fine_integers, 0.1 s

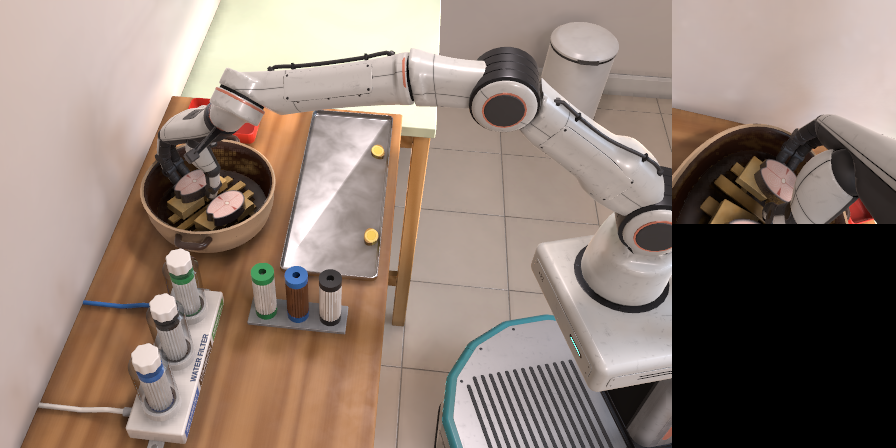R 817 -323 61, 0 -1 -100, 68 -74 1, 62, tips 21 25 177, 34 108 178, 8 107 178, -14 57 94, -30 56 85. Base. Camera 749 704 1048, -14 -65 -74, -98 19 1
81667,-32263,6070,29208,11371,-71,6173,2117,2482,17678,3351,10842,17782,843,10726,17795,-1403,5733,9360,-3007,5566,8467,0,0,0

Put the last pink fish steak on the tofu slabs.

81658,-32386,8746,29238,11364,-73,6354,2132,2456,17678,3340,10768,17808,814,11052,17838,-1412,5757,9364,-3037,5548,8374,-7,-18,-1
